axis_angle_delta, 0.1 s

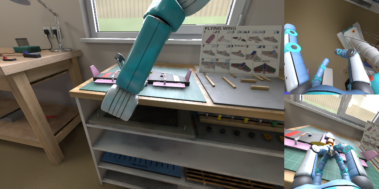R 533 -299 83, 73 -69 -1, -62 -65 -44, 14, tips 0 -13 123, 14 0 123, 0 14 123, -13 0 123. L 398 253 196, 0 0 -100, 24 -97 0, 26, tips 0 20 123, 96 0 108, 0 -19 123, -93 0 111. Base. Head -36 28. Camera 152 -53 232, 72 -52 -46, -58 -81 0

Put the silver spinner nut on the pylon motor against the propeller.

right position: 0.9 -0.1 -0.9; rotation: -0.87 -0.49 -0.05 1.2; gripper: 0.0; thumb: 0.0 0.6 -0.3; index: -0.8 0.0 -0.4; middle: 0.0 -0.8 -0.4; ring: 0.8 0.0 -0.4
left position: 0.0 0.0 0.0; gripper: 2.6; thumb: 0.0 0.0 0.0; index: 0.0 0.0 0.0; middle: 0.0 0.0 0.0; ring: -0.3 0.0 -0.3
base: 0.0 0.0 0.0
head: 0.1 0.0
